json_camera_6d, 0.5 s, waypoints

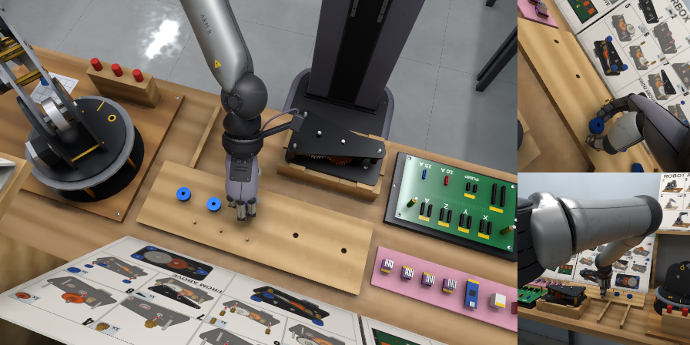R -17 49 676, 2 41 91, -11 91 -41, 31, tips 13 17 104, 20 61 105, 5 61 105, -9 34 56. Base. Camera 661, -2 -42 -91
{"arm": {"position": [-0.017, 0.049, 0.676], "rotation": [0.993, 0.095, -0.064, -0.113, 0.905, -0.409], "gripper": 0.031, "thumb": [0.013, 0.017, 0.104], "index": [0.020, 0.061, 0.105], "middle": [0.005, 0.061, 0.105], "ring": [-0.009, 0.034, 0.056]}, "base": [0.000, 0.000, 0.000]}

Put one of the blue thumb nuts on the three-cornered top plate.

{"arm": {"position": [-0.017, 0.050, 0.678], "rotation": [0.993, 0.095, -0.064, -0.112, 0.905, -0.410], "gripper": 0.021, "thumb": [0.013, 0.022, 0.104], "index": [0.020, 0.055, 0.105], "middle": [0.005, 0.056, 0.105], "ring": [-0.008, 0.034, 0.055]}, "base": [0.000, 0.000, 0.000]}
